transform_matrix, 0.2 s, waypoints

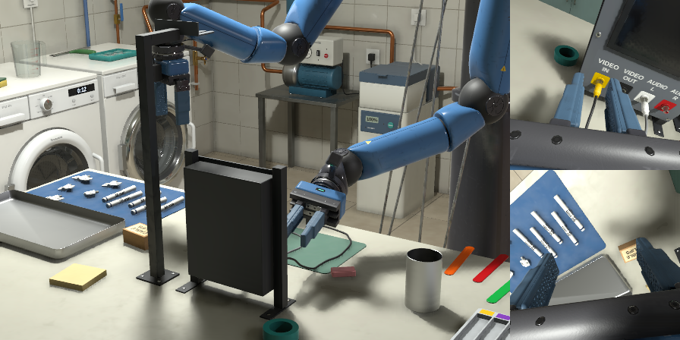R 614 -224 241, 0 0 -100, 0 100 0, 94. L 593 218 105, 84 47 -28, 52 -84 15, 28. Base. Camera 1360 1335 662, -50 -81 -31, -85 53 -2
right matrix: -1.000 0.000 0.001 0.614 0.000 1.000 0.000 -0.224 -0.001 0.000 -1.000 0.241; gripper: 0.094
left matrix: 0.168 0.520 0.837 0.593 0.276 -0.840 0.467 0.218 0.946 0.153 -0.285 0.105; gripper: 0.028
base: 0.000 0.000 0.000

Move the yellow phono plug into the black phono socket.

right matrix: -1.000 0.000 0.001 0.615 0.000 1.000 0.000 -0.225 -0.001 0.000 -1.000 0.241
left matrix: 0.223 0.416 0.882 0.599 0.139 -0.909 0.394 0.213 0.965 0.035 -0.261 0.102
